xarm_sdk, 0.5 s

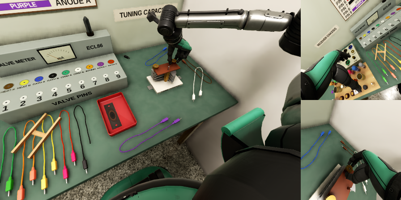R 506 -381 901, 0 1 -100, 18 -98 0, 25, tips 16 27 124, 24 68 125, 6 67 125, -10 43 56, -22 42 51. L 320 378 1071, 0 0 -100, -100 0 0, 96, tips 15 12 123, 21 -106 124, 4 -106 125, -13 -107 122, -28 -104 102. Base. Head -28 47. Camera 133 -36 1262, 49 -32 -81, -46 -89 7
right.set_servo_cartesian([505.8, -381.5, 901.5, -179.7, -0.3, 10.4])
right.set_gripper_position(225)
right.move_thumb(16.1, 27.0, 124.4)
right.move_index(23.6, 67.5, 124.9)
right.move_middle(5.8, 67.4, 125.2)
right.move_ring(-10.1, 43.4, 55.8)
right.move_little(-21.9, 42.0, 51.0)
left.set_servo_cartesian([319.7, 378.4, 1070.9, 180.0, -0.1, -89.9])
left.set_gripper_position(850)
left.move_thumb(15.1, 12.0, 123.1)
left.move_index(21.1, -105.7, 124.2)
left.move_middle(4.0, -106.2, 125.3)
left.move_ring(-12.5, -106.9, 121.5)
left.move_little(-28.1, -104.4, 102.2)
base.move(0.0, 0.0, 0.0)
head.move(-27.6, 47.0)

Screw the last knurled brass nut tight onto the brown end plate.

right.set_servo_cartesian([505.2, -380.9, 901.0, -180.2, -0.4, 76.5])
right.set_gripper_position(245)
right.move_thumb(15.5, 24.8, 123.4)
right.move_index(23.6, 67.9, 124.9)
right.move_middle(5.8, 67.9, 125.1)
right.move_ring(-10.3, 42.8, 56.0)
right.move_little(-21.4, 41.9, 51.2)
left.set_servo_cartesian([319.9, 378.0, 1071.0, 180.0, 0.0, -89.9])
